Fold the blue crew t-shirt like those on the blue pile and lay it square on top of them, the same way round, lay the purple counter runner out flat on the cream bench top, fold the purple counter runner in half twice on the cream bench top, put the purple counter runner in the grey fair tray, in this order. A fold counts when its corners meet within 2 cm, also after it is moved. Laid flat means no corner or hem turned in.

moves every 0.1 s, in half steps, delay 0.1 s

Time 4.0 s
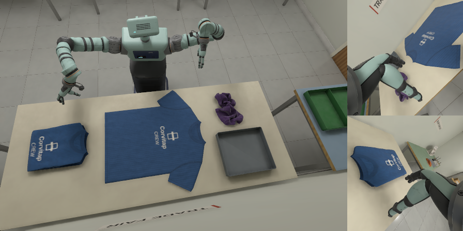C566 R361736377500600501416501446081t513490603i518589604m503590605e351708457 L559719446500600500494500600081t513510603i518411604m503410605e598720513

R482496492
hold
hold
hold
hold
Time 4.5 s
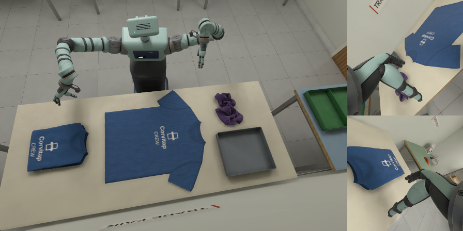C566 R359736376500600500415500448081t513490603i518589604m503590605e351708457 L559719446500600500494500600081t513510603i518411604m503410605e598720513

hold
R500494504
hold
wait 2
B504499502
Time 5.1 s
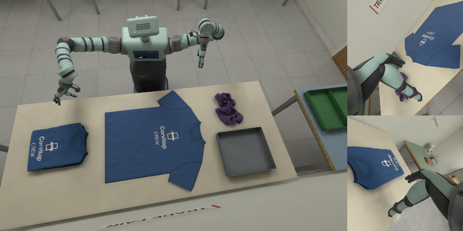C566 R359736376500600500415500448081t513490603i518589604m503590605e351708457 L559719446500600500494500600081t513510603i518411604m503410605e598720513

B515498505
B529497510
B541495515
B550494518
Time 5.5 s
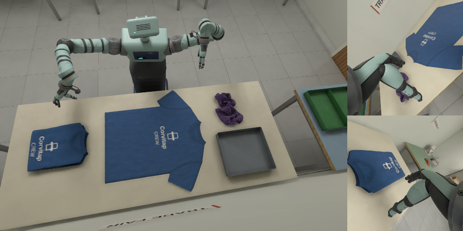C566 R361735369500600499416499446081t513490603i518589604m503590605e352708448 L560719443500600499493501600081t513510603i518411604m503410605e597720508

B553493519
B552494518
B546495516
B536496513
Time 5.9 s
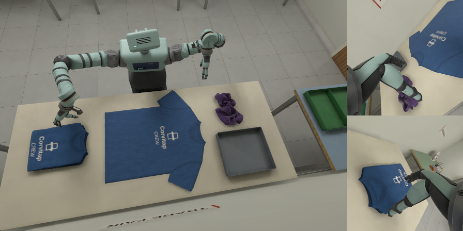C566 R368737338500600500419500442081t513490603i518589604m503590605e355708419 L563720422500600501487499599081t513510603i518411604m503410605e597720493

B522497509
B508499504
hold
hold
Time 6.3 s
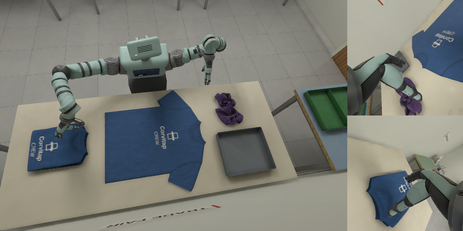C566 R373736326500600500420500439081t513490603i518589604m503590605e357708407 L565719415500600500484500599081t513510603i518411604m503410605e597720487

hold
hold
hold
hold
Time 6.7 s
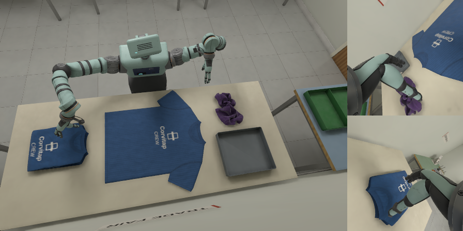C566 R373736326500600500420500439081t513490603i518589604m503590605e358708406 L566719416500600500484500599081t513510603i518411604m503410605e597720486

hold
hold
hold
hold
